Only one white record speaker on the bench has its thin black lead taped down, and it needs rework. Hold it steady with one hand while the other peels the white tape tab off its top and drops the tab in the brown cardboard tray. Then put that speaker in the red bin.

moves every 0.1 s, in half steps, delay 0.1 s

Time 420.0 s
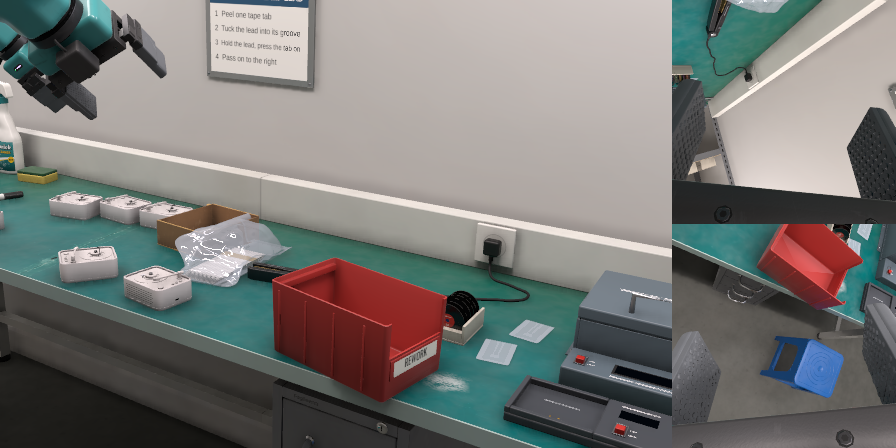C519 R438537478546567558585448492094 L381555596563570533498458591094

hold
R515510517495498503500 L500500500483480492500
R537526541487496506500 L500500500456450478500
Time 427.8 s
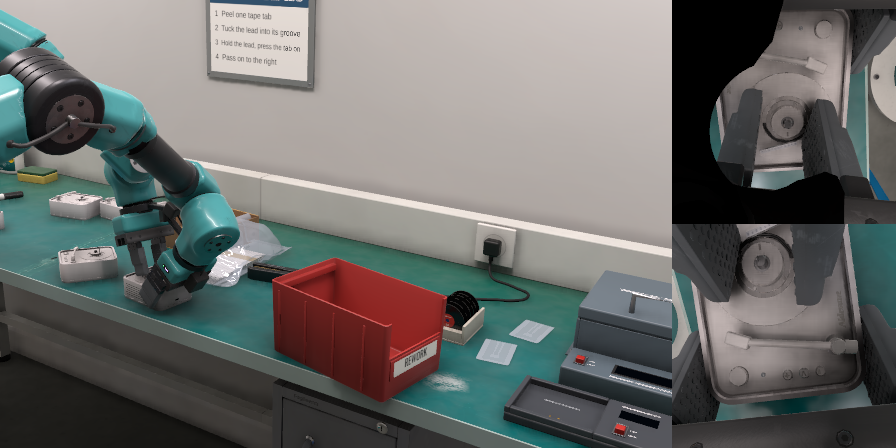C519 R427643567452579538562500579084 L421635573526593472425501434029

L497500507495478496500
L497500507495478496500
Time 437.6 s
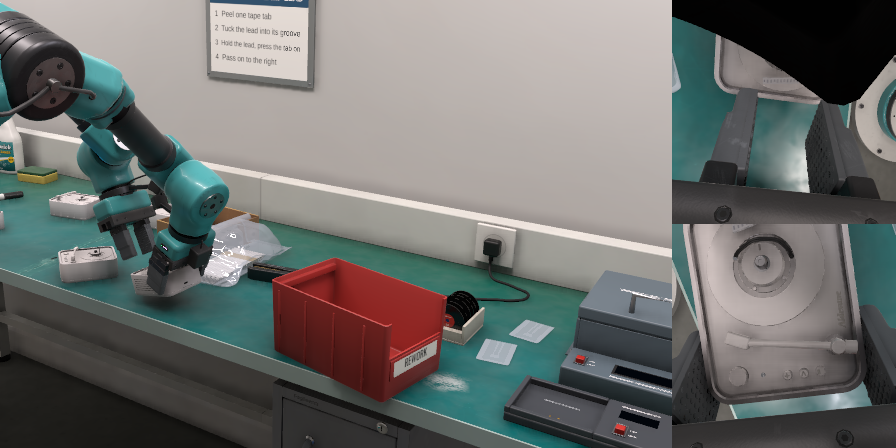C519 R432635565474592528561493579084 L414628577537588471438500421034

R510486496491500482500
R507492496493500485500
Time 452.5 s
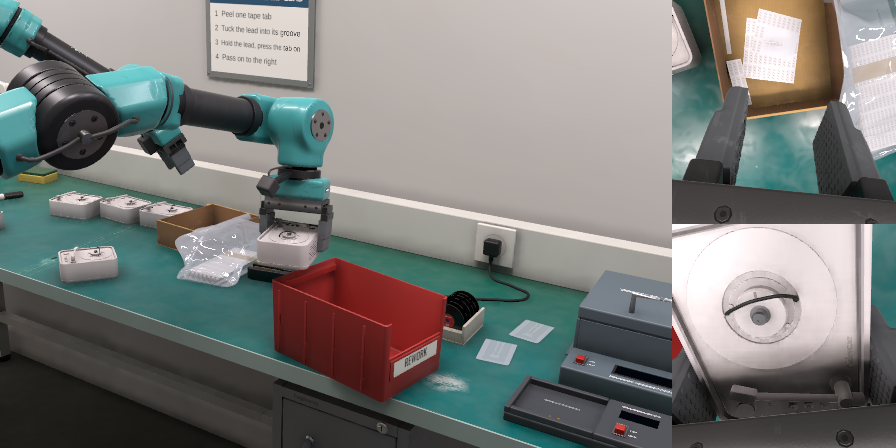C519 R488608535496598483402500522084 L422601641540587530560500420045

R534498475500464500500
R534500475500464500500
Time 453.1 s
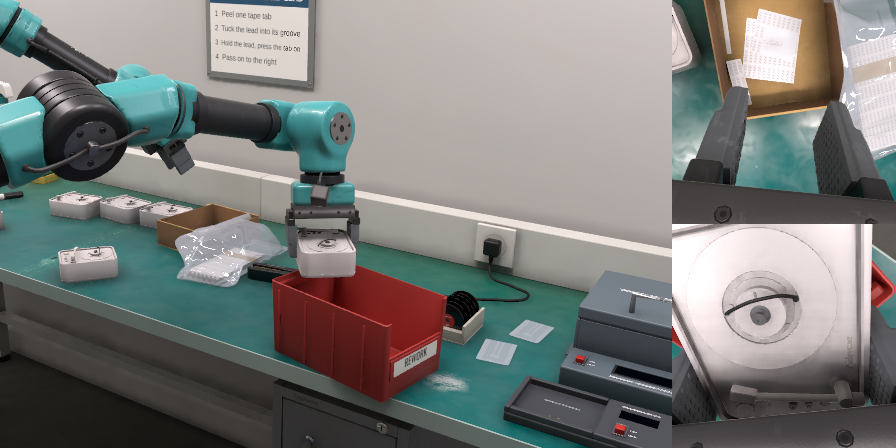C519 R500608526503599483402500480084 L422601641540587530560500420045

R534500472500464500500
R534498472500464500500
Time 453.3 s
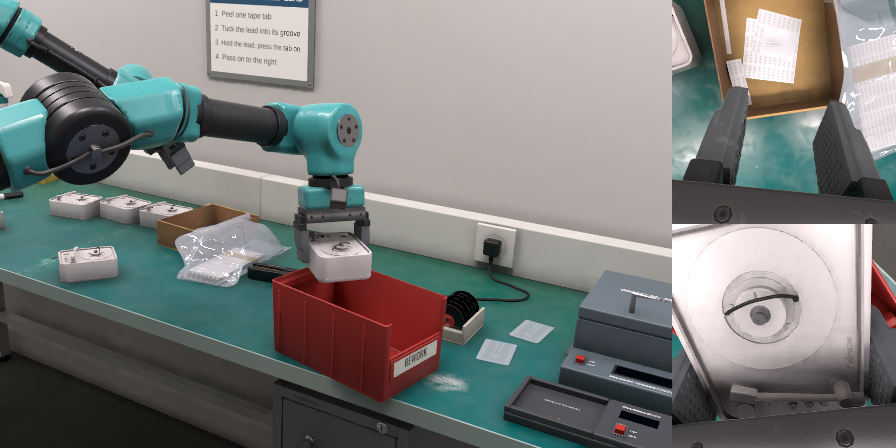C519 R503608523506598484406500467084 L422601641540587530560500420045

R538498470499464498500
R536498471499464498500
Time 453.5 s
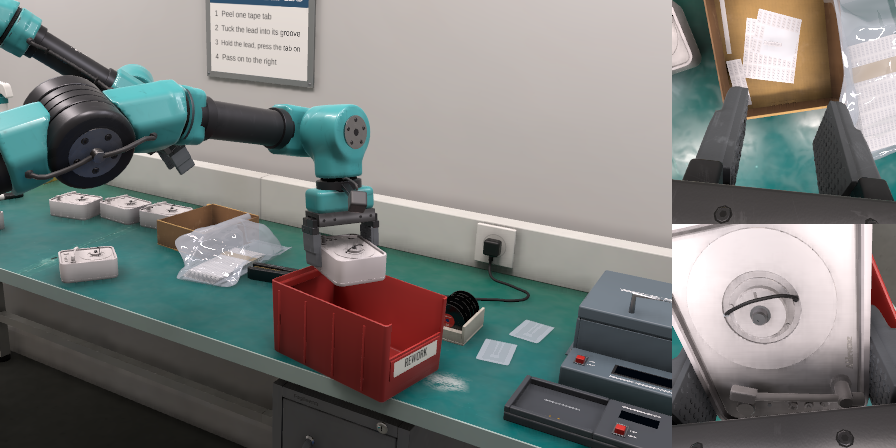C519 R506608521507599484410500457084 L422601641540587530560500420045

R534500472500464500500
R531504474500464500500
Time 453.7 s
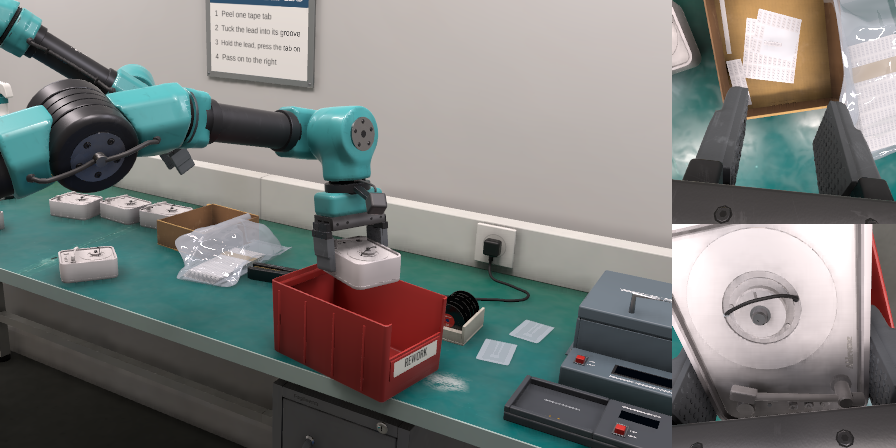C519 R511608517510598486418500442084 L422601641540587530560500420045

R526516477500466500500
R518544484500478500500
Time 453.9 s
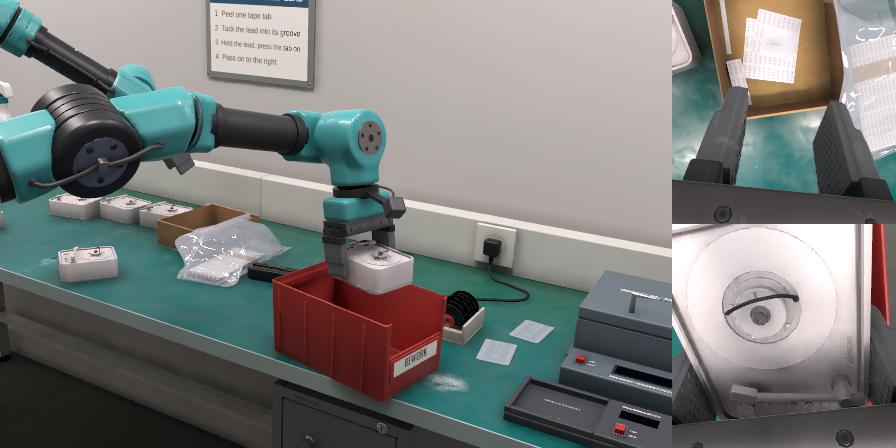C519 R515609514512598487427500432084 L422601641540587530560500420045

R514580489
R507600496499498498500
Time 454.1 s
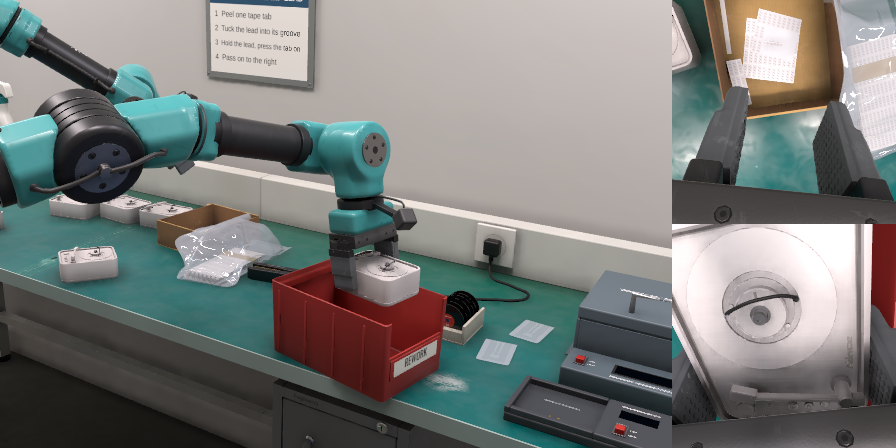C519 R517615513512599488432500427084 L422601641540587530560500420045

R502600499
R500590500
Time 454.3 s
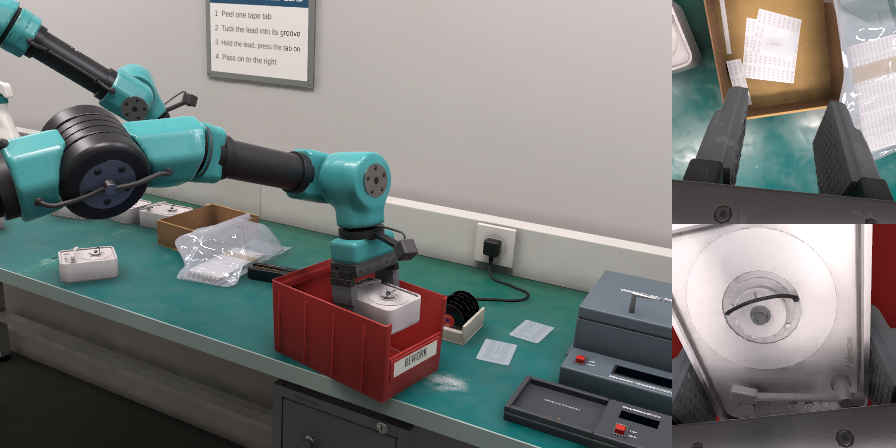C519 R517626513513598488432500427084 L422601641540587530560500420045

R500580500
R501562502
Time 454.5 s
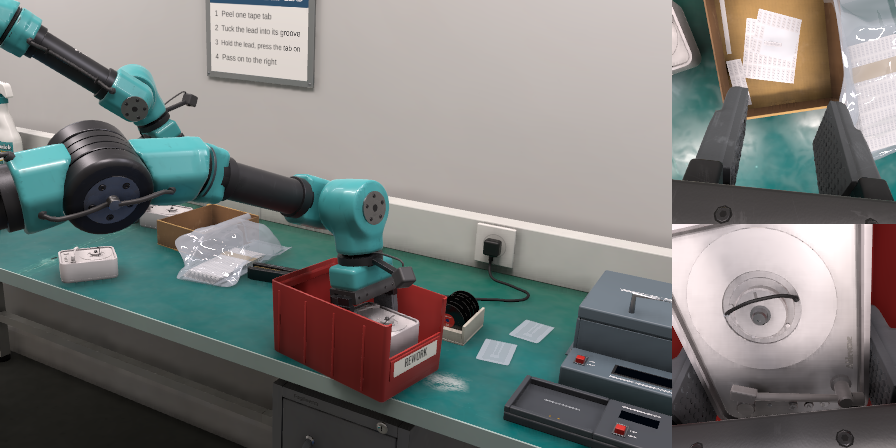C519 R517636512513598488432500427084 L422601641540587530560500420045

R500548500
R500526500
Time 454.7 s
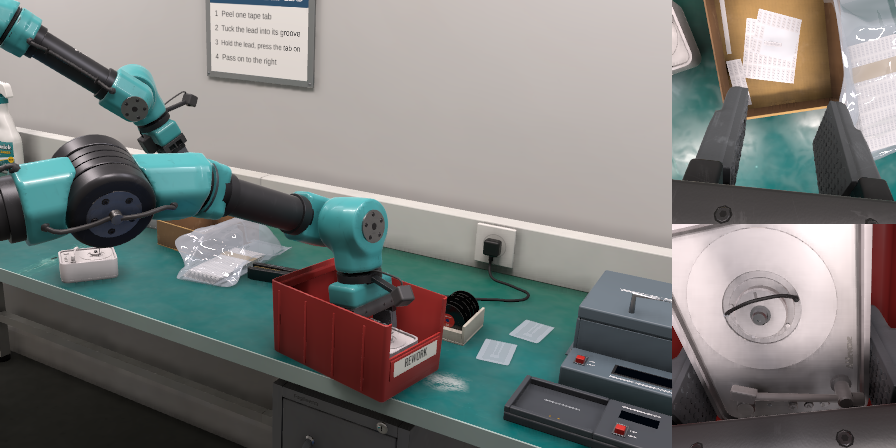C519 R517642512513598488432500427084 L422601641540587530560500420045

hold
hold
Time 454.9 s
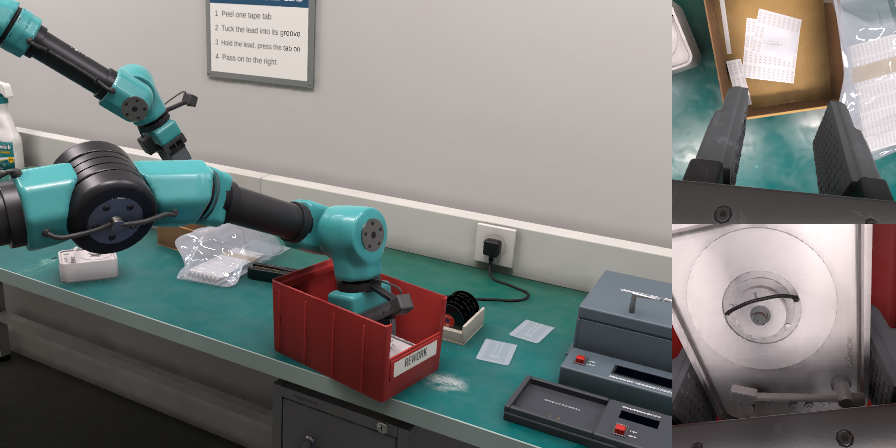C519 R517645512513598488432500427084 L422601641540587530560500420045

hold
R500500500500500500510
R500500500500500500507
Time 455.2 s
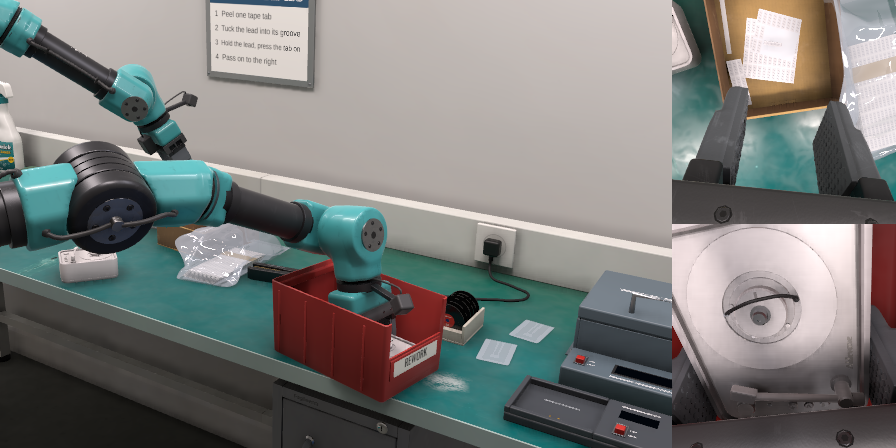C519 R517645512513598488432500427084 L422601641540587530560500420045

hold
hold
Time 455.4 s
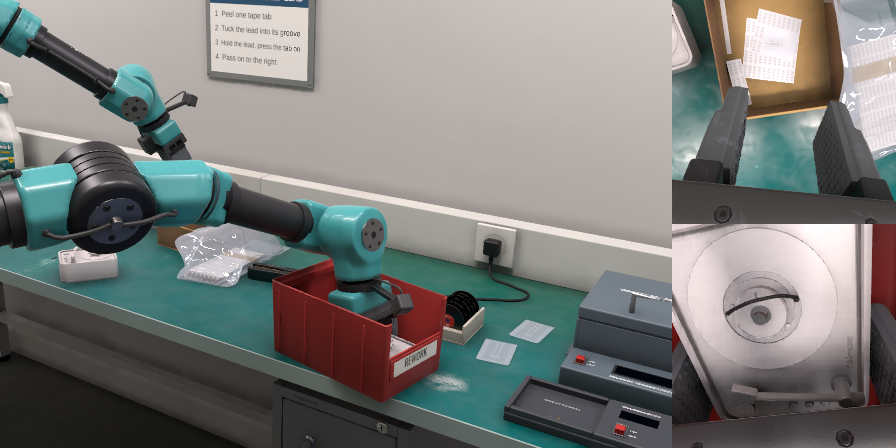C519 R517644512513598488432500427093 L422601641540587530560500420045

hold
hold
R500486500
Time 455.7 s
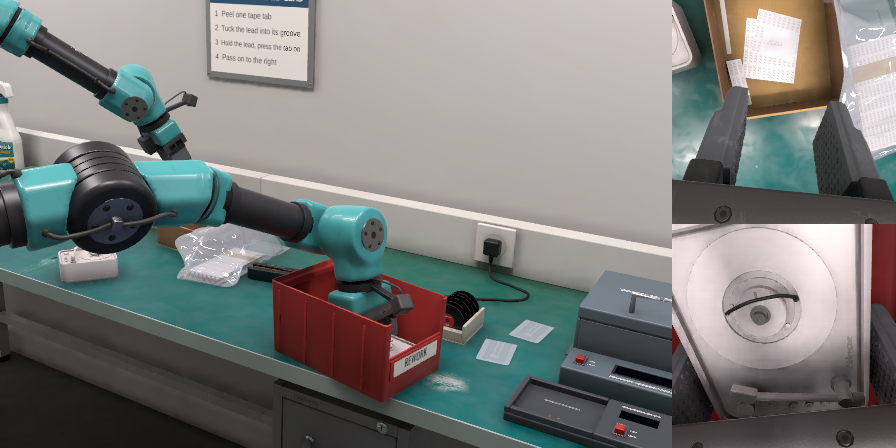C519 R517645512513598488432500427091 L422601641540587530560500420045

R500462500
R500438500
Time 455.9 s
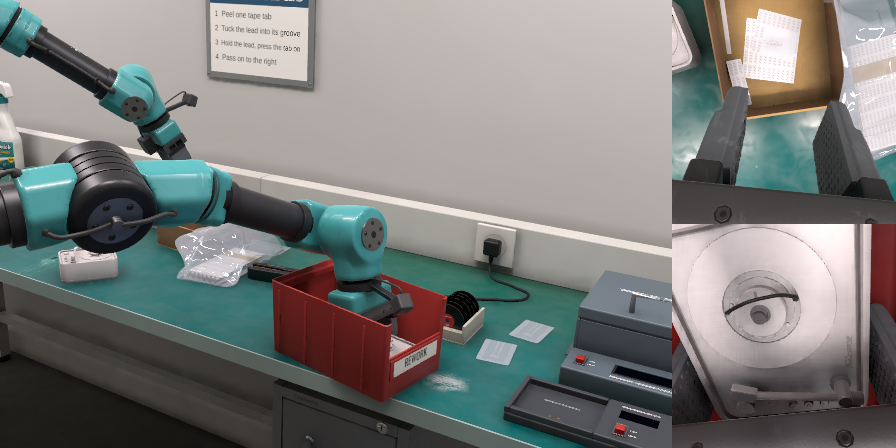C519 R517644512513598488432500427091 L422601641540587530560500420045

R500424500
R498414501
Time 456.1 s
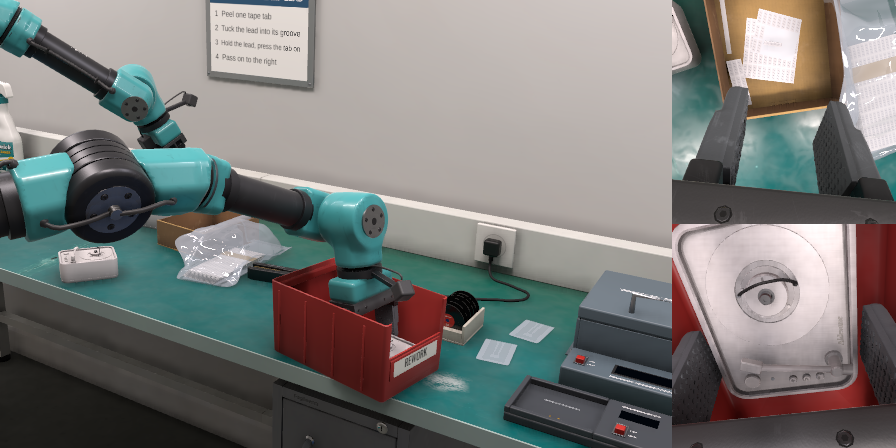C519 R517637512513598488432500427091 L422601641540587530560500420045

R498410501
R498412501
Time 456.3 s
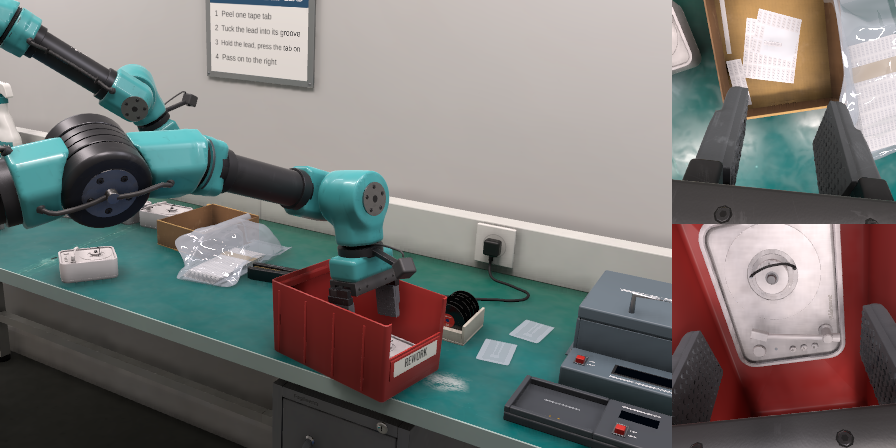C519 R517628512513598488432500427091 L422601641540587530560500420045

R498412501
R499414503
